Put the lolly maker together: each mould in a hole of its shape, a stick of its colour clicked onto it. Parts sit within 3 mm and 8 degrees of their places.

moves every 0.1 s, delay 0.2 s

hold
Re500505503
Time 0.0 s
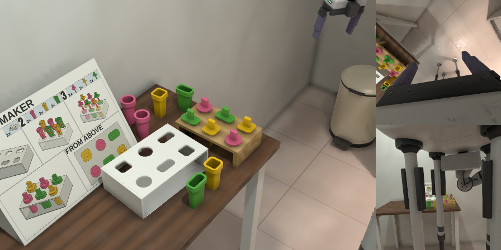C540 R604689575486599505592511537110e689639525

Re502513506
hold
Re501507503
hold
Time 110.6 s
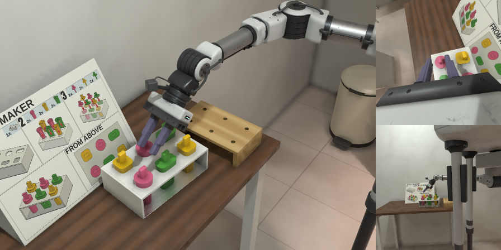C540 R473703475450570449429501570046e572666564

R505487505
R502494502
hold
hold
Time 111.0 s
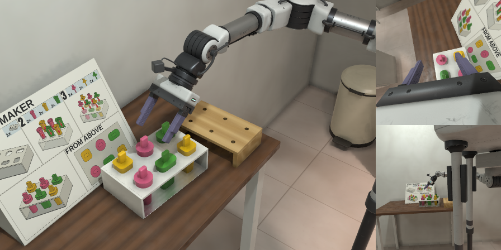C540 R476697477450570449429501570080e574663567

hold
hold
hold
hold
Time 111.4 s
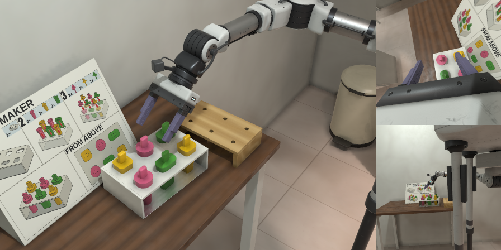C540 R476697477450570449429501570080e574663566

hold
hold
hold
hold
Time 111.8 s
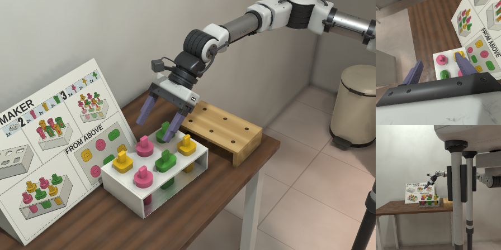C540 R476697477450570449429501570080e574663566

hold
hold
hold
hold
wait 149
done
